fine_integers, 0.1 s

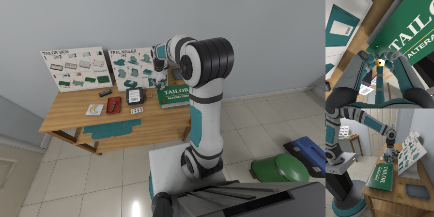R 595 79 900, -1 1 -100, -96 28 1, 21, tips 0 -16 147, 15 -5 147, 11 16 146, -12 17 147, -18 -6 146. Base. Head -11 55. Camera 13 173 1468, 56 -11 -82, -20 -98 0
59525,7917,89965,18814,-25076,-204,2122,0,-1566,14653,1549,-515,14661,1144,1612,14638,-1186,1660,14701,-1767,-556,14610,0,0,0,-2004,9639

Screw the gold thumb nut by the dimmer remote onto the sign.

61409,6618,89951,21352,-22994,-92,642,0,-699,14186,287,-118,13989,369,601,14035,-286,441,13984,-775,-177,14104,2,2,-1,-2000,9639
